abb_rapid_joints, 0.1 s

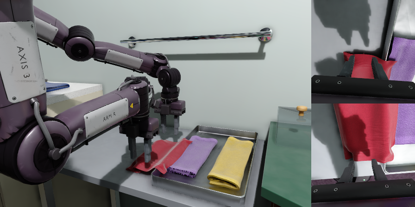R joints -1 -3 -24 96 -27 -97 28, 393 -24 779, 0 1 -100, 39 -92 -1, 40. L joints 57 -2 -38 22 -63 -57 -74, 604 74 778, 0 1 -100, 40 -92 -1, 40. Torso joints 770. Base. Camera 41 -560 1104, 60 76 -25, 78 -62 -4
T_ROB_R: MoveAbsJ [-0.9,-3.2,-24.3,95.5,-27.2,-96.5,28.3], vmax, fine, tool0;
T_ROB_R: g_MoveTo 39.8;
T_ROB_L: MoveAbsJ [56.9,-2.5,-37.7,21.8,-62.6,-56.6,-73.5], vmax, fine, tool0;
T_ROB_L: g_MoveTo 40.2;
Set_torso [769.9];
Set_base [0.0,0.0,0.0];

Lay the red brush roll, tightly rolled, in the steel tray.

T_ROB_R: MoveAbsJ [-0.6,-3.3,-24.2,94.8,-27.1,-96.4,28.2], vmax, fine, tool0;
T_ROB_L: MoveAbsJ [56.6,-2.4,-38.0,22.0,-62.1,-56.4,-73.7], vmax, fine, tool0;
Set_base [0.1,0.0,0.0];
